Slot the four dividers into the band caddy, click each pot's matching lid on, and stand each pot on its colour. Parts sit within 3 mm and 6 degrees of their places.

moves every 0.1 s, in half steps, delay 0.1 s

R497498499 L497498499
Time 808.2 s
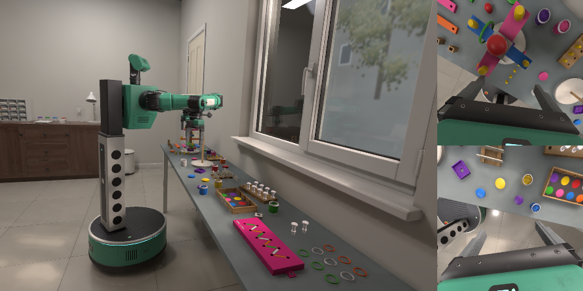C511 R468560578499600500568501427110e491502667 L431572771499600500569501427110e360524830

R497498499500514500500 L487496494
R497498499499538498500 L470492484499500498500
R497498499499552498500 L457490476
R496496501502554499500 L447486471500500500460
R496498501502554499500 L429488480500510500460
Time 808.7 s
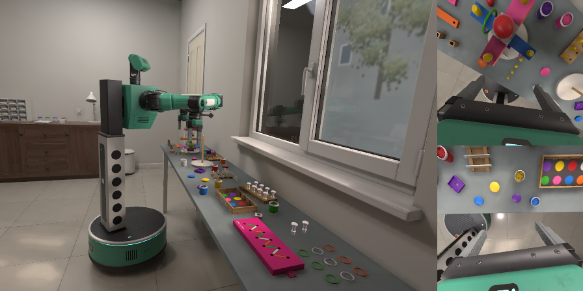C511 R468560578499600500544500410110e491502667 L424570767500600500569500427100e358524831

R497498499500554500500 L408494499500526500460
R498496501500554500500 L400506526500538500460
R497496502500554500500 L401516550500546500465
R496498501500554500500e499510503 L404524565500550500500e381496541
R497498499502554499500 L407526570501550502500
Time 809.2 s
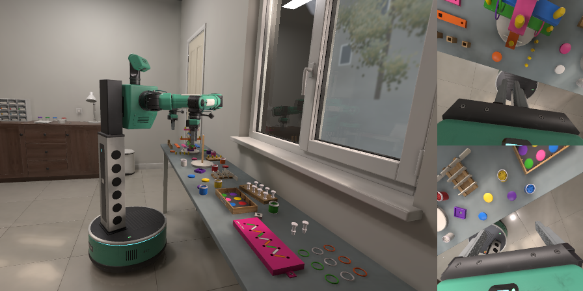C511 R468560579499600500493500400110e491503667 L400571773500600500543500410014e340525839

R499498498502554499500 L410524570501550502500
R497498499500554500500 L411524569501550502500
R497498499500554500500 L411524569500550500500
R498498501500554500500 L415524567500548500500
R497498499500554500500 L424520558503542501500
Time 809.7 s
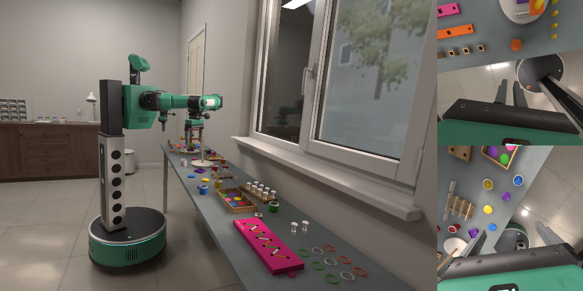C511 R468560578499600500444500417110e492504667 L376579792500600499496499400014e303524845

R497500499500556500500 L434516549503536501500
R499500498501556497500 L449512539500528500500
R500498500501554497500e499506503 L464510529500520500500
R498498501500540500500 L476506518501512502500e469488494
hold
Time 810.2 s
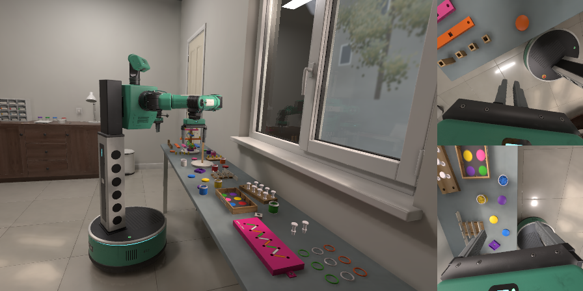C511 R467560578500600500410500456110e492504667 L361583803500600500469500405014e277521842

R499500498 L498498501500502500500
L499500498
hold
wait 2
R496496498 L496498498
hold
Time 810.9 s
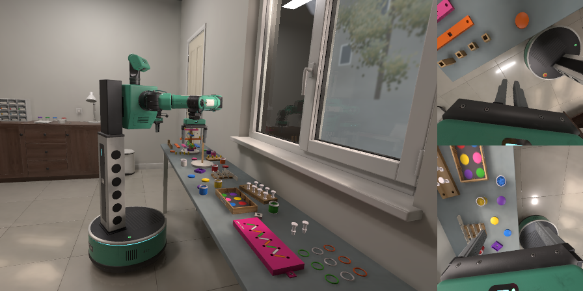C511 R468560578500600500409500458110e492505667 L361583804500600500467500405014e276520841

hold
hold
hold
B499497499
B498492498
B497486496
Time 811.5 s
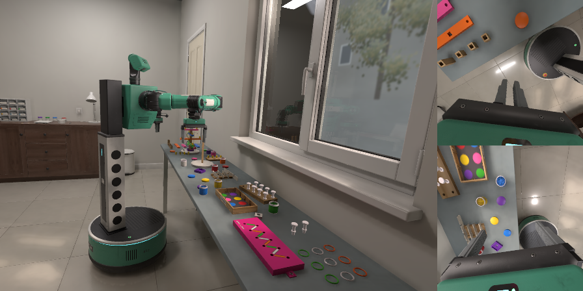C511 R467560578500600500409500458110e492505666 L361583803500600500467500406014e276519841

B496480494
B495475492
B494471491
B493466490
B492461489
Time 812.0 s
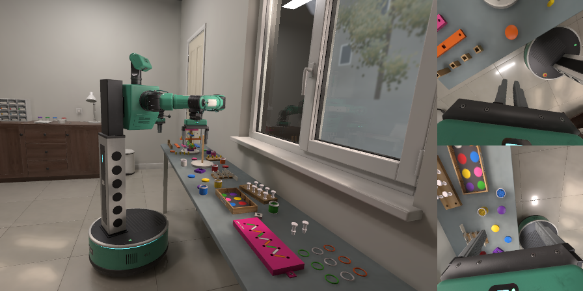C511 R471560564500600500408500461110e497505652 L370583792500600500465500406014e286519832

B491456487
B490452485
B490449485
B489445484
B488442483
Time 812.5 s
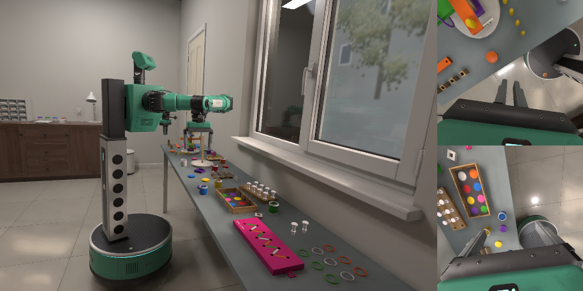C511 R477560536500600500406500466110e508505622 L388583769500600500460500408014e307519813

B487439481
B486436480
B485434480
B485432480
B485430479
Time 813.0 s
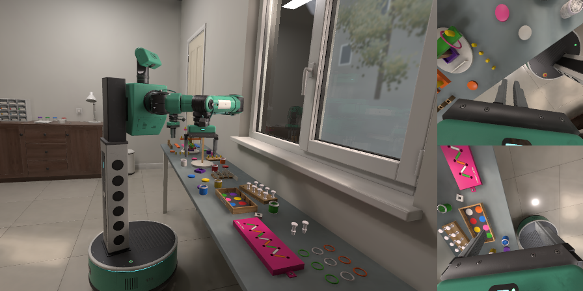C511 R483560495500600500404500472110e521505579 L411583734500600500454500411014e333519784

B485429479
B485430479
B485429479
B485429479
B485430479
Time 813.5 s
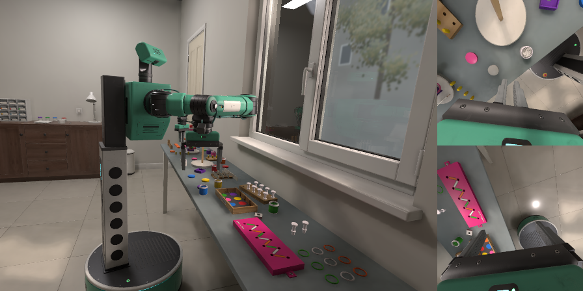C511 R487560449500600500402500480110e531505530 L435583693500600500447500415014e361519749

B485432479
B485432479
B486434480
B487438481
B487440482
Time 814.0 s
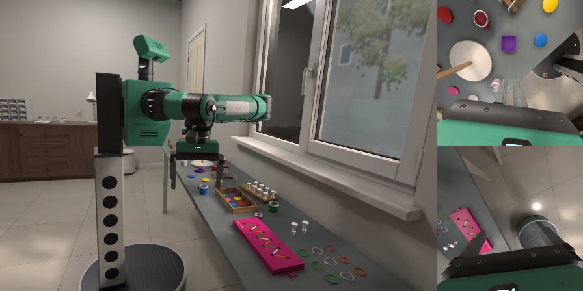C511 R487560404500600500401500488110e537505481 L454583651500600500440500420014e385519713

B488443483
B489446484
B490450485
B490454486
B491458488
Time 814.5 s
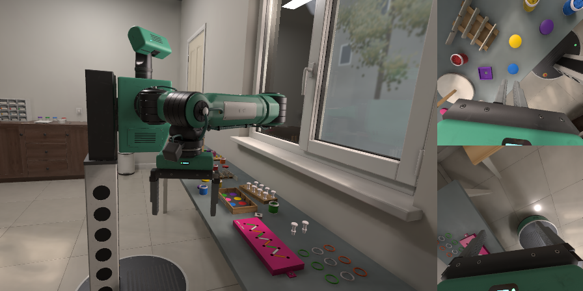C511 R484560368500600500400500495110e539505441 L468583616500600500435500424014e403520683

B492463489
B493468490
B494473492
B496478494
B497483495
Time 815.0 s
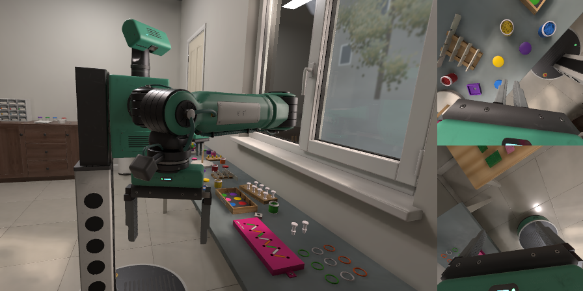C511 R481560344500600500400500499110e539505416 L475583594500600500432500427014e412519663

B498489496
B499494498
hold
hold
R497498502
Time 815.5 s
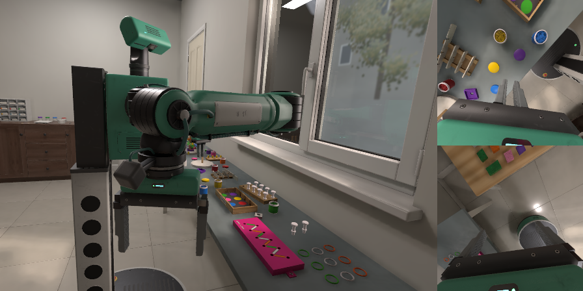C511 R480560338500600500400500500110e539505409 L477583588500600500431500428014e415519657

hold
hold
L514506517500506500500
L532514541500512500500
L549522563502516499500
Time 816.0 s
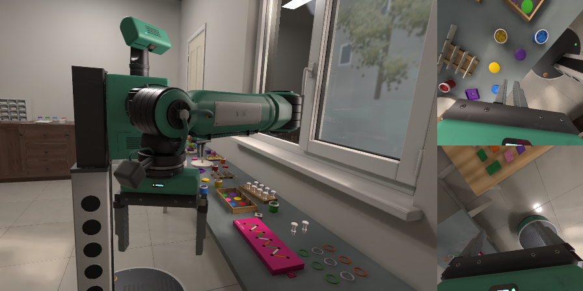C511 R480560338500600500400500500110e539505409 L478583589500600500430500429014e415520657

L562526579502522499500
L570530586499524498500
L572530589499524498500
L572530589502526499500e528506496
L573530588502526499500e537504494
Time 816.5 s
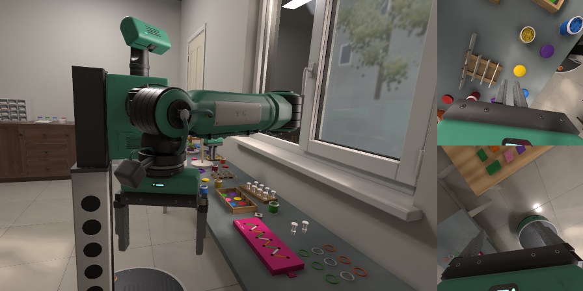C511 R480560339500600500400500500110e539505409 L495591610500600499417499444014e416521657

L572530586502524499500e540510492
L567528583501522497500e544512490
L559528571501514497500e539508490
L546526558502506499500e537510490
L532524541
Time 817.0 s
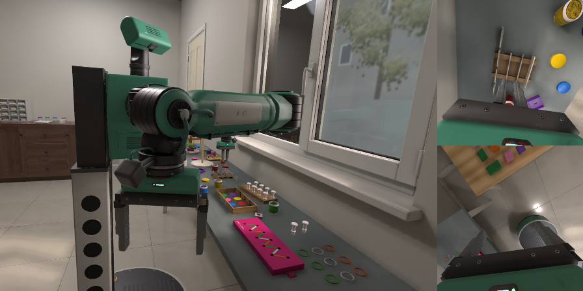C511 R480560339500600500400500500110e539504409 L514600633499600499407499463014e426523655

L521522524
L511512512
L502502503
hold
hold
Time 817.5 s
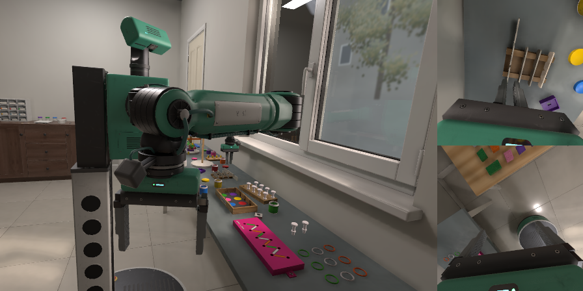C511 R480560339500600500400500500110e539505409 L520605640499600500407499464014e431525653

L509500482
L520506465
L518528469501502497500
L508550483
L501556494
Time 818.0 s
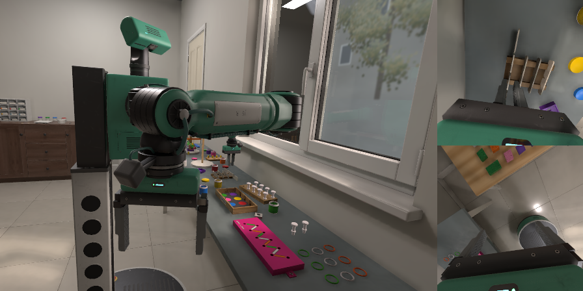C511 R480560339500600500400500500110e539505409 L523608634500600500407500464014e435527652

L499552498
L498536501
L498520501
L499508498
hold
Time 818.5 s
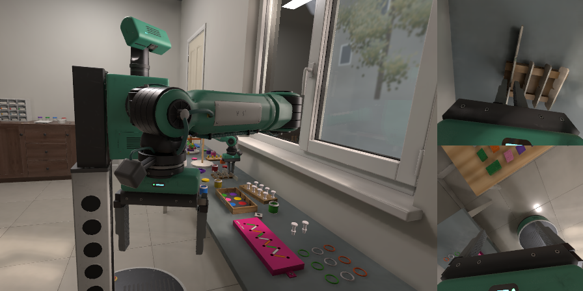C511 R480560339500600500400500500110e539505409 L524620634501600500407501464014e437533650

hold
L498498501500500500486
hold
hold
hold
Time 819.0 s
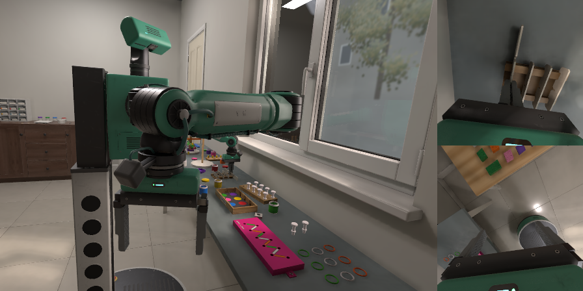C511 R480560339500600500400500500110e539505409 L524620634501600500407501464002e437533650

hold
hold
L499474498
L499446496e502474506
L498422482
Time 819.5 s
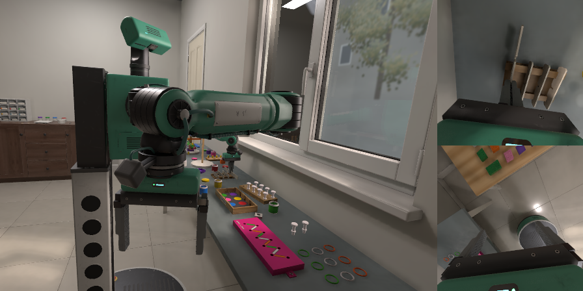C511 R480560339500600500400500500110e539505409 L524616633501600500407501464002e437532650

L496410462
L497428430
L498460400
L499482383
L498494381499502503500e549506479
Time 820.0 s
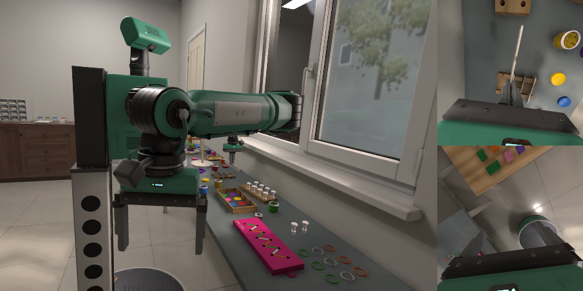C511 R480560339500600500400500500110e539505409 L524600615501600501407501464002e438526651

L496500382e555506475
L498500381
L498500381
L498500381
L496500382500502500500
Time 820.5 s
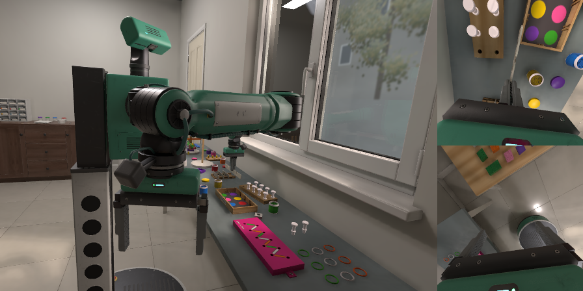C511 R480560339500600500400500500110e539505409 L523600582500600501406500465002e453529644

L496500382e568512450
L498500381
L498500381499502498500
L498506389
L498512396498502501500
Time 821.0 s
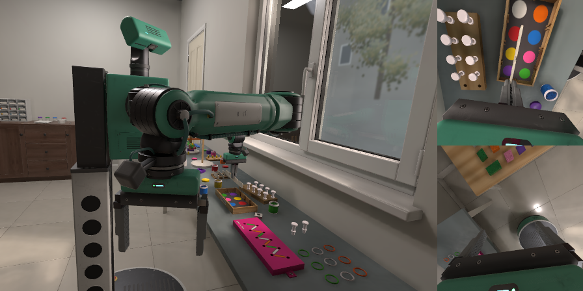C511 R480560338500600500400500500110e539505409 L523600549501600501406501467002e471534629

L498526417
L496540440
L498542468
L498534487e504516485
L498520497e503506493
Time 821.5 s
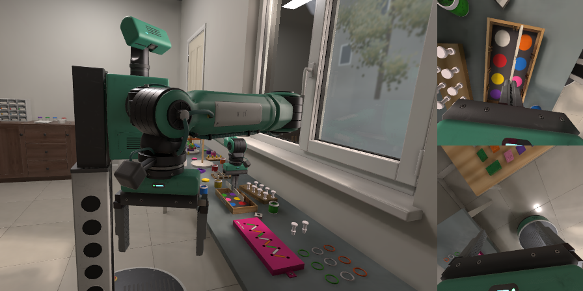C511 R480560338500600500400500500110e539504409 L523609532500600501406500467002e481541614

hold
hold
hold
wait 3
L498498504
hold
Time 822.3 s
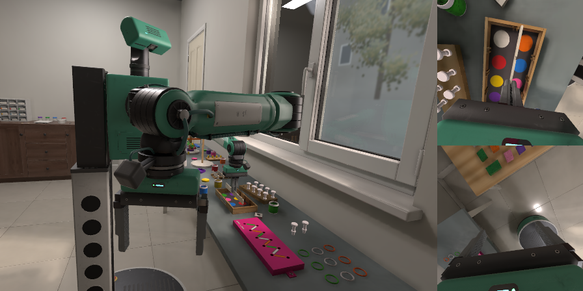C511 R480560339500600500400500500110e539505409 L523611531500600500406500467002e481542613

hold
hold
L504512499499498498500
L512526499
L509528499
L503526501
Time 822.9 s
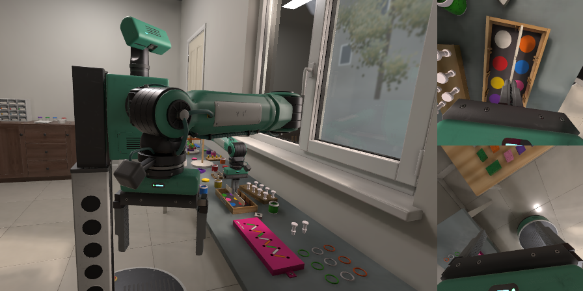C511 R480560339500600500400500500110e539505409 L524614531500600500406500466002e481543613

L498528501
L497524502
hold
L497508502
hold
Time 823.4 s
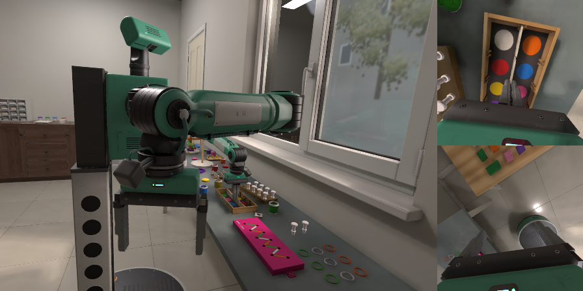C511 R480560339500600500400500500110e539505409 L525619531501600500406501466002e480546612

hold
L498500501500500500500
hold
hold
hold
L498498501
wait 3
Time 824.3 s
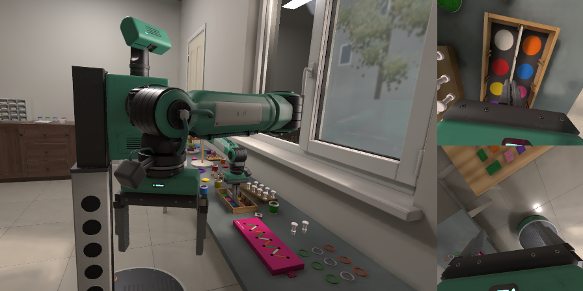C511 R480560339500600500400500500110e539505409 L525619531501600500406500466002e480546612

L498498501500500500512
hold
hold
hold
L497492499
L497472499502500499500
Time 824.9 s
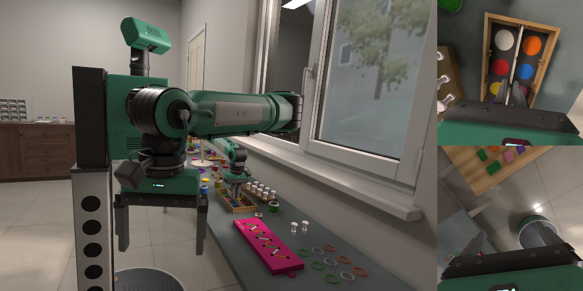C511 R480560339500600500400500500110e539505409 L525619531500600500406500466014e480546612

L497450507
L496430529
L492426556
L487448585
L485474607500498500500
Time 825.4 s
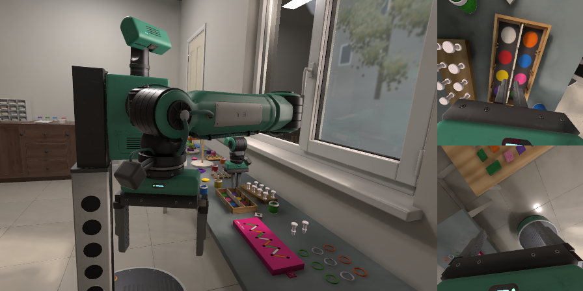C511 R480560338500600500400500500110e539505409 L525605537501600500406501466014e478539618

L484490617e436472574
L486496615
L486498615
L484498617
L485498618500498500500
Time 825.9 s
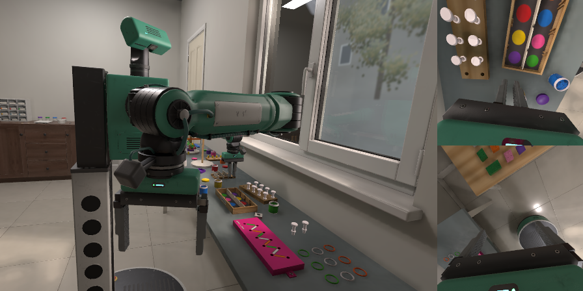C511 R480560339500600500400500500110e539505409 L521602568501600500406501465014e460532638

L487498617
L486498615e435480536
L484500617e437478532
L484498617e443480526
L485498614500498500500
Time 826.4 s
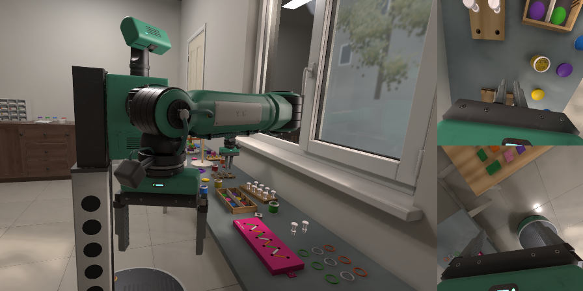C511 R480560339500600500400500500110e539505409 L518602601501600500406501465014e440527650

L487500610
L486504605502498499500
L489510587
L491516569
L494522545
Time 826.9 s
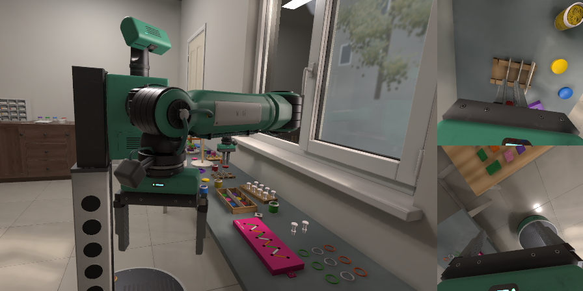C511 R480560339500600500400500500110e539505409 L514603630501600500407501463014e427525655

L497524524
L497516509
hold
hold
hold
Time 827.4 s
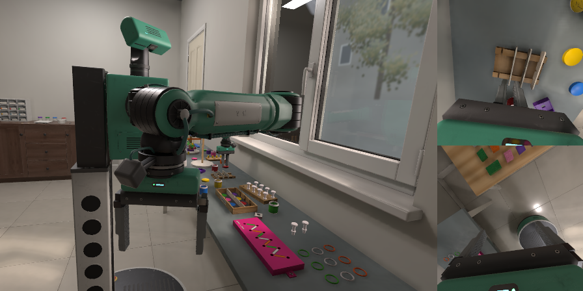C511 R480560339500600500400500500110e539505409 L514608636501600500407501463014e425526655

hold
hold
L499498498
hold
L499498498
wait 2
L498518501
L498540501
L497550499499502503500e517514493
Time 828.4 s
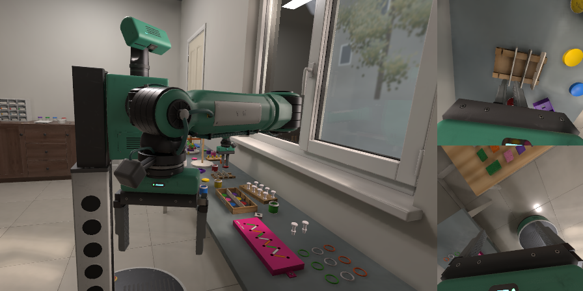C511 R480560339500600500400500500110e539505409 L514609636501600500407501463014e426527654

L497546499
L497530499
L496518501
L497508499
hold
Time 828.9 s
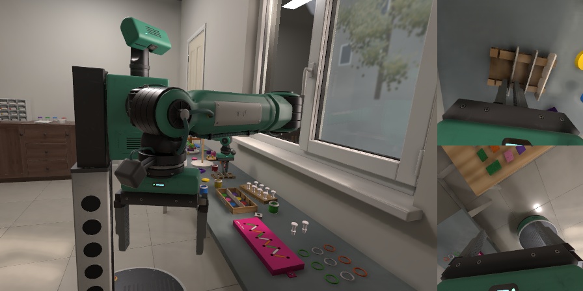C511 R480560339500600500400500500110e539505409 L513620636500600500407500464014e428530653

hold
L498498501500500500486
hold
hold
hold
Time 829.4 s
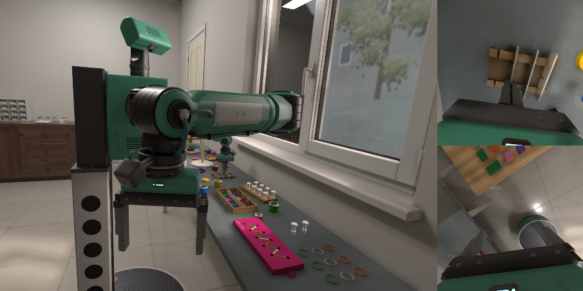C511 R480560339500600500400500500110e539505409 L513620636499600500407500464002e429530653

hold
hold
L499472498
L499444496501498497500
L500420478501484497500
L502410456500470500500
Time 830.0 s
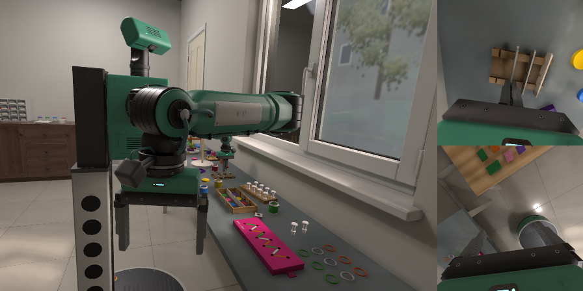C511 R480560339500600500400500500110e539505409 L514614636500600500407500464002e427528654

L505430422498462501500e522484497
L508462393498458501500e539496490
L509484381498458501500e552508484
L508496379498460501500e562514478
L509500376498458501500e566522473
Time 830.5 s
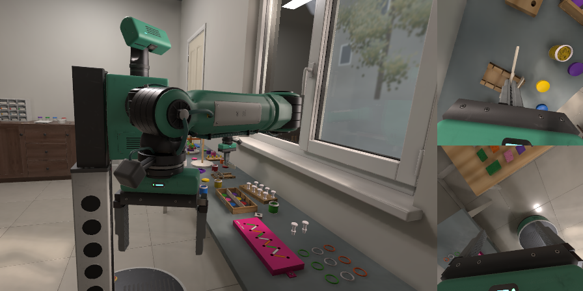C511 R480560339500600500400500500110e539505409 L516599613501600501425501434002e433525653

L510500378500458500500e569528466
L508500379499458498500e571524462
L507498377497458499500
L508500379498458501500
L510500378500458500500
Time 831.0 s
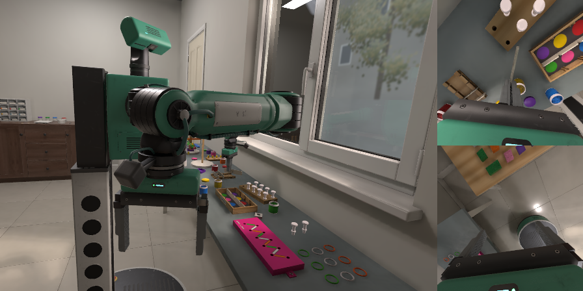C511 R480560339500600500400500500110e539505409 L518600579500600501457501410002e452532643

L508500379499460498500
L508498379497460499500
L509498381497458499500e572526421
L508500379499458498500e570524414
L508504382500458500500e563528410
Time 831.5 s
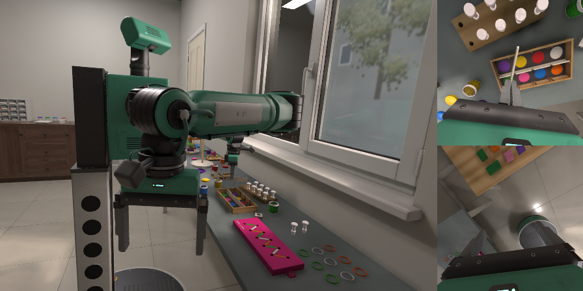C511 R480560338500600500400500500110e539505409 L521600545500600500495500400002e473540624

L508512389498460501500e551530411
L506526412497466499500
L503540436499472498500
L503542464499482498500
L500536486499490498500
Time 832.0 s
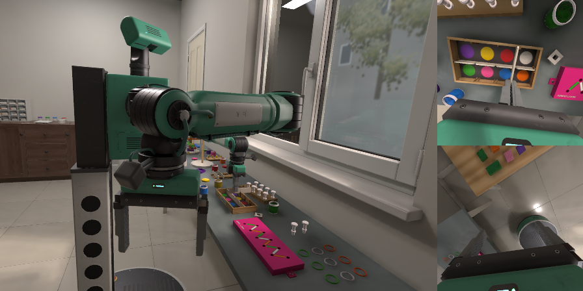C511 R480560338500600500400500500110e539504409 L524606517500600501530501405002e485549602

L498522497
hold
hold
hold
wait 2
L498498504
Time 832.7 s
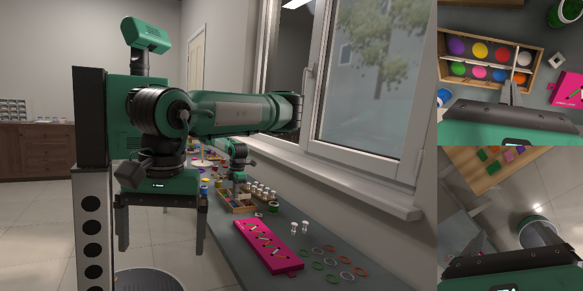C511 R480560338500600500400500500110e539504409 L524611515501600500534500406002e484552600

hold
hold
hold
L497508499
L494520499501500502500
L494520499
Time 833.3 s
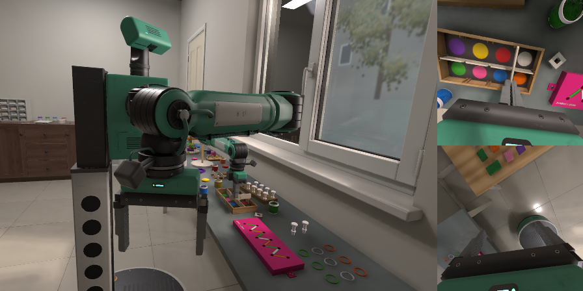C511 R480560338500600500400500500110e539504409 L524612516501600500534500406002e484552600

L497516499
L498508501
hold
hold
hold
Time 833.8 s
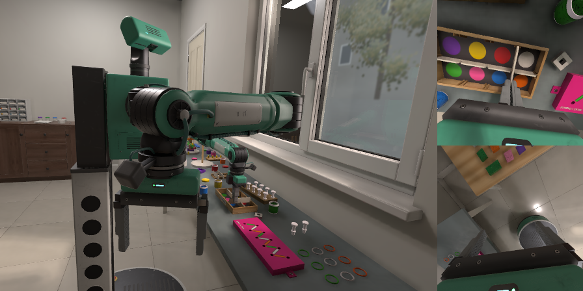C511 R480560339500600500400500500110e539504409 L524616515500600501534501406002e484554599

L498506501497500499500
L498516501
L498518501
L498514501
L498510501
